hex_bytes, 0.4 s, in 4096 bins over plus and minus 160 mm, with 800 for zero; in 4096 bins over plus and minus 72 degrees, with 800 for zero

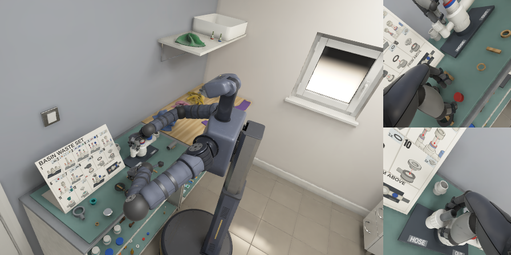R -214 1000 1133, 2 100 2, -79 1 61, 23, tips 14 28 124, 22 70 126, 6 61 123, -10 43 56, -22 42 51. L -155 1057 922, -1 100 0, 61 0 -79, 39, tips 15 -20 124, 24 -74 125, 6 -74 126, -10 -40 66, -21 -39 59. Base. Camera 1131, 8 57 82, 99 -14 0

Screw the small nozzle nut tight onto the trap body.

8747F17EF7FE81082EB3875767C88281092D84F7FD8528138008008008008008008008008008008008009818008008008008008008008008008008008008008008007FF8007FE
